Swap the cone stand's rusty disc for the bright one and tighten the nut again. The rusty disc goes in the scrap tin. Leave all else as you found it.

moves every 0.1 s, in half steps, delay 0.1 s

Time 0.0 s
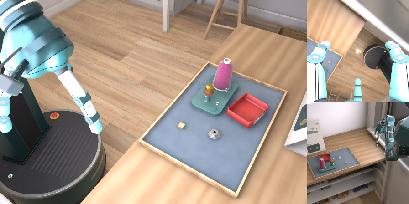C546 R462584328500600494414503551148t500416653i573542653m427542653e417560389

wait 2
R500502500e499496504
Re495488507
Re495484509
Re494480510
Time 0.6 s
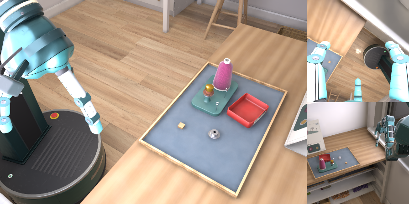C546 R462584328500600494414503551148t500416653i573542653m427542653e416559390

Re493476512
Re493474512
Re493472512
Re493472512
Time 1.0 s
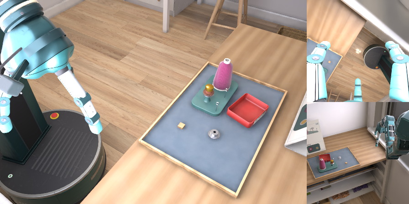C546 R462584328500600494414503551148t500416653i573542653m427542653e415554392

Re494472510
Re495476509
R500498500e495480507
Re496484505
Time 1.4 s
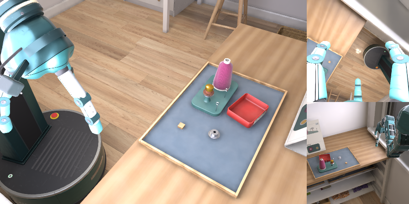C546 R462584328500600494414503551148t500416653i573542653m427542653e414548394

R500498500
hold
hold
hold
R503500510496496499500t500501500i499500500m501500500
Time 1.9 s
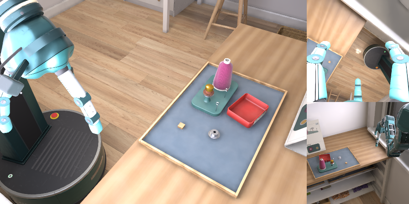C546 R462584328500600494414503551148t500416653i573542653m427542653e413546395

R504502523493490495500t500507500i494497500m506497500
R507502537488482493500t500512500i490494500m510494500
R512504547484478492500t500511500i490495500m510495500
R513506556483474489500t500508500i491495500m509495500
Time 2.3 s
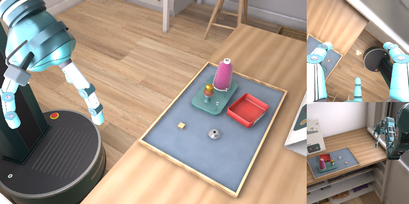C546 R463584332504599489411508544137t500423653i566538653m434538653e411549400

R511506560481472488500t500505500i491495500m509495500
R513506561479472488500t500505500i491495500m509495500
R514506559479472488500t500506500i491495500m509495500
R514506559481472488500t500507500i491495500m509495500
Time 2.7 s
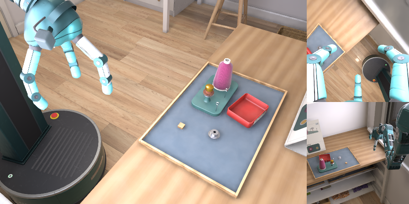C546 R466586345516596476405521523112t500433653i555532653m445532653e404557413

R514506559481472488500t500508500i490494500m510494500
R514508559481472488500t500508500i490494500m510494500
R512508558481472488500t500508500i490494500m510494500
R511506560481472488500t500508500i490494500m510494500
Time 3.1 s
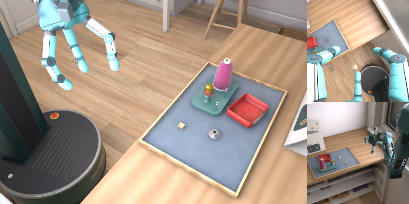C546 R469587357530589466405531499088t500443653i543525653m457525653e396561426

R512506558482472486500t500508500i489494500m511494500
R514508559482470486500t500511500i489494500m511494500
R514508559479470488500t500512500i495497500m505497500
R514508559479472488500t500512500i496498500m504498500
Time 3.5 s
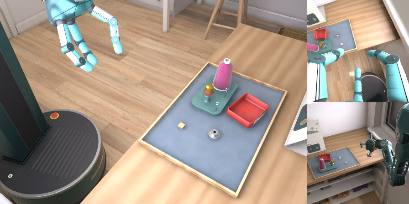C546 R472588370546580462411538473061t500454653i531518653m469518653e388562436

R513508556481472488500t500503499i497498499m503498499
R511506554483474489500t500507498i488493496m512493496
R511506549483476489500t500503500i499500500m501500500
R509506538486480492500t500504501
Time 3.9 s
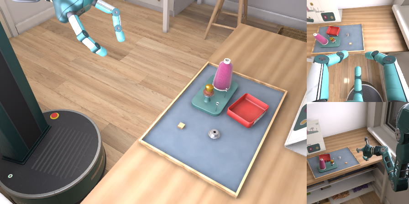C546 R476589383560570462423539450044t500464652i524514652m476514652e382562443

R505502526491486495500t500500501i503502501m497502501
R504502512497492497500t500502500i502501500m498501500
hold
R501500498
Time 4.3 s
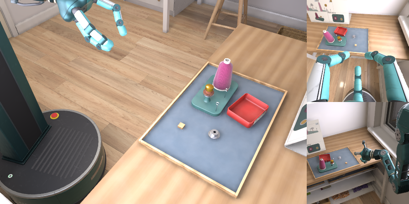C546 R477590389567564463430538439044t500467653i525515652m475515652e379562446

Rt500501500
hold
hold
B503500500
B512500500
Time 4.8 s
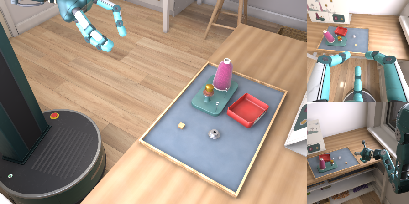C546 R477590389568564464431539439044t500469653i526515652m474515652e379562446

B524500500
B536500499
B546500499
B555500499
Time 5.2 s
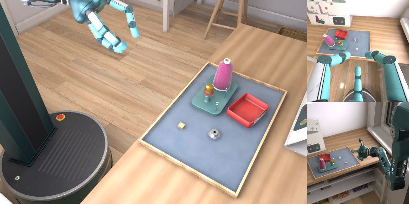C546 R488589386568564464431539439044t500469653i526515652m474515652e388562443

B560500499
B563500499
B563500499
B561500499
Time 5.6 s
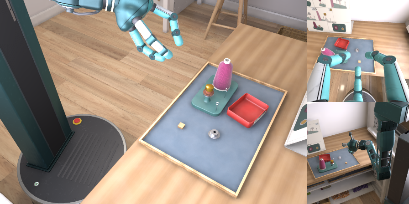C546 R514590378567564463430539440044t500469653i526515652m474515652e413562436

B556500498
B548500499
B538500499
B527500499
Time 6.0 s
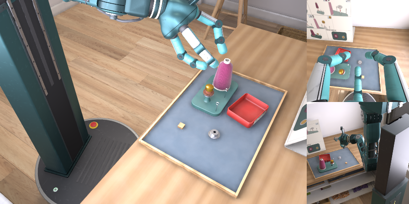C546 R537590370567565463430538440044t500469653i526515652m474515652e436562429

B514500500
hold
hold
hold
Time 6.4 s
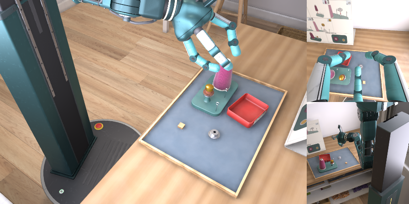C546 R541590369567564463430539440044t500469653i526515652m474515652e444562427

hold
hold
R505506504500496504500t500501500
R501510513500492511500t500504499i496498499m504498499
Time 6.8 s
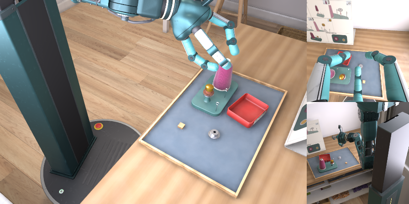C546 R541590369567565463430538440044t500469653i526515652m474515652e443562427

R500516522502486518500t500501500i499500500m501500500
R501522526502480522500t500504499i496498499m504498499
R504528529503478525500t500499501i501501501m499501501
R505530532504478527500
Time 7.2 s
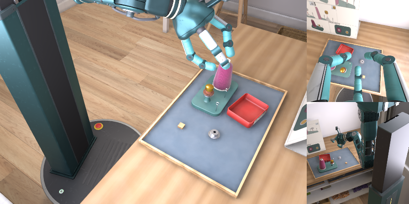C546 R541594374561574472433529432038t500472652i524514652m476514652e446562424

R505532532504476529500
R505532532504476529500
R505532532504476529500
R504532529504476529500
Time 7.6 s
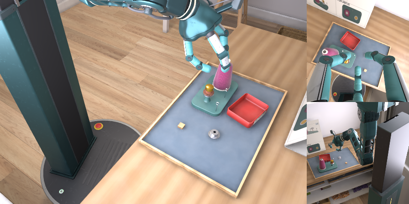C546 R542602382548586483441518421042t500471653i525515653m475515653e451562419

R504534527504476529500
R505536526504476527500
R506538524504476527500
R505540521504476529500
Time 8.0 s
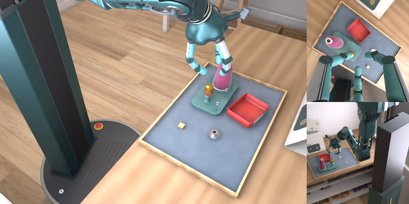C546 R542610388530595493454508412042t500471653i525515653m475515653e460562413

R505540519504476529500
R504542517504476527500
R504540512503478525500
R502536507502482522500
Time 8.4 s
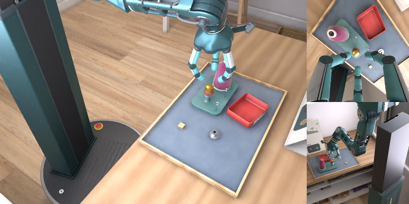C546 R543619392510599499469502405042t500471653i525515653m475515653e472559408

R503530503501488515500
R502522501501492509500
R500512500
hold
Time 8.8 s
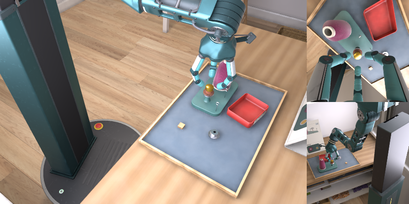C546 R543625393500600500478500403042t500471653i525515653m475515653e480556404

hold
hold
hold
R500504500t500507500i495497500m505497500
R500510500
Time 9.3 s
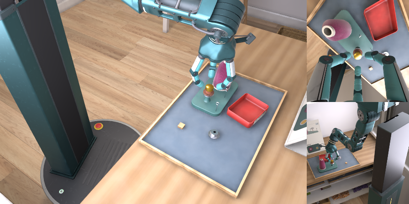C546 R543625393500600500478500403042t500471653i525515653m475515653e481556404

R502514501t500507500i495497500m505497500
R502516501t500507500i495497500m505497500
R500516500t500506500i495497500m505497500
R500516500t500507500i495497500m505497500
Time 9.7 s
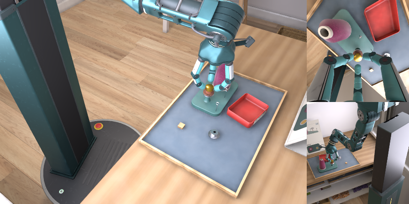C546 R543628393500600500478500403027t500480653i520511653m480511653e481555404

R500514500t500501499i495497499m505497499
R498512499t500503498i499499499m502499499
R498510499t500508496i493496496m508495496
R500506500500498500500t500513495i487493493m513492493
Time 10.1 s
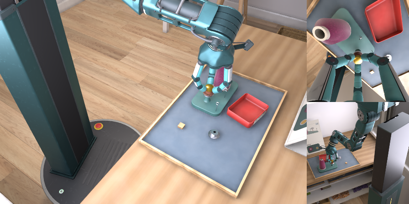C546 R543631393500600500478500403020t500482653i516509653m483510653e482555404

R500504500500490500500t500516493i483490491m517490491
R500502500500478500500i484491492m517490491
R500502500500460500500
R500502500500442500500
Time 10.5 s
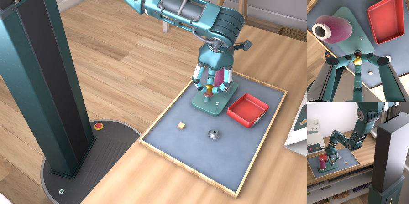C546 R543631393500600500486500401017t500483653i514508652m485509652e484554403

R500502500499422502500
R500502500499404502500
R500502500499398502500
R500502500499398502500
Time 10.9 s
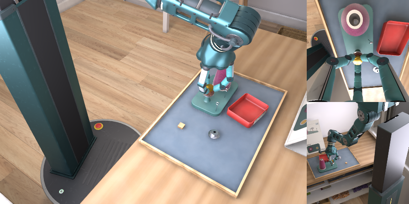C546 R543631393500600500541500409017t500483653i514508652m485509652e494549401

R500500500499398502500
R500500500500398500500
R500502500500396500500
R500500500499396502500
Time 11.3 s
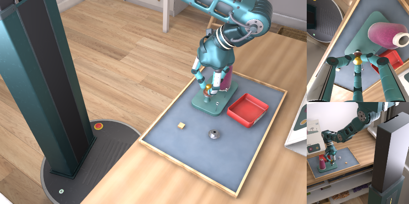C546 R543631393501600500593500463017t500483653i515508652m485509652e503543403

R500500500499398502500
R500502500498398499500
R500502500498398499500
R500500500500398500500
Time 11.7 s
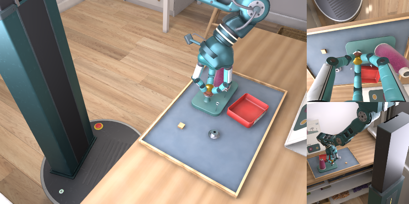C546 R543631393500600500592500540017t500483653i515508652m485509652e500547410

R500502500500398500500i485490491m515490491
R500502500498398499500
R500500500498396499500
R500500500501396498500m515490492
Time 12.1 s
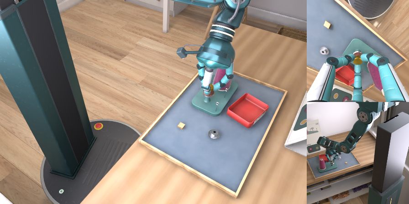C546 R543631393500600500538500592017t500483653i515508652m485509652e487554415

R500500500501398498500i485490492m515490492
R500500500501398498500i485490492m515490492
R500502500500398500500i485490491m515490491
R500502500498400499500i485490491m515490491
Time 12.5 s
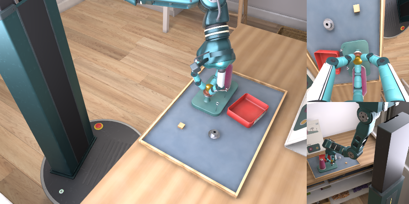C546 R543631393500600501462499592017t500483653i515508652m485509652e472560416

R500500500499414497500i485490491m515489491
R500500500501436498500i485490491m515490491
R500500500501464498500i486490491m515489491
Ri486490491m515489491
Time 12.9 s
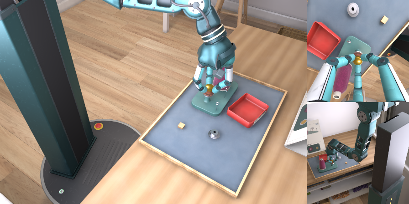C546 R543631393500600500414500552017t500483653i515508652m485509652e464561416

R502500501500498500500i486490491m515489491
Ri486490492m515489492
Rt500512495i489492494m511492494
R500500500t500504498i496497498m504497498
R500500500500504500500t500499500i501500500m499500500
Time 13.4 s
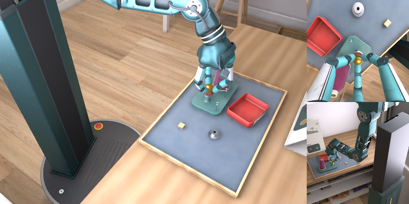C546 R543631393500600500412500547017t500483653i515509652m485509652e464561416

R500500500500512500500t500499500
R500502500500522500500t500499500i501501500m499501500
R500502500500540500500t500498500i502501500m498501500
R500500500499558502500t500494499i505503499m495503499
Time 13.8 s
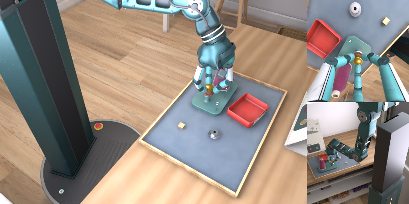C546 R543631393501600500416500554022t500481653i517510652m483510653e464561416

R500500500499580502500t500493499i505503500m495503500
R500500500500596500500t500496499m497502500
R502500501500604500500t500499500
R502500501500606500500
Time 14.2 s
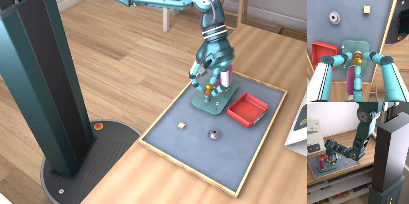C546 R543631393500600500459500591033t500474652i521512652m479512652e471560416

R502500501499606502500
R502500501499606502500
R502500501500604500500
R500500500502604501500
